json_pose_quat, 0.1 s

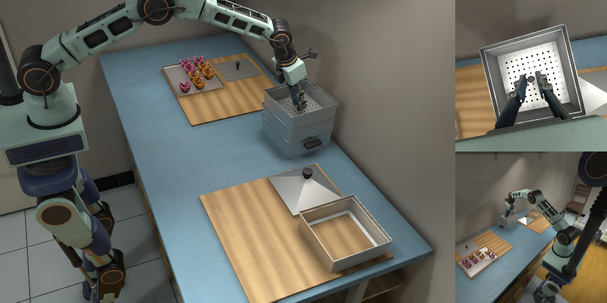R 778 -119 1012, 36 4 -93, 11 -99 0, 25. Base. Camera 118 -1148 1822, 28 71 -65, 93 -37 0
{"arm": {"position": [0.778, -0.119, 1.012], "rotation": [0.009, -0.982, -0.053, -0.182], "gripper": 0.025}, "base": [0.000, 0.000, 0.000]}

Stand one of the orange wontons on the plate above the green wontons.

{"arm": {"position": [0.778, -0.119, 1.025]}}
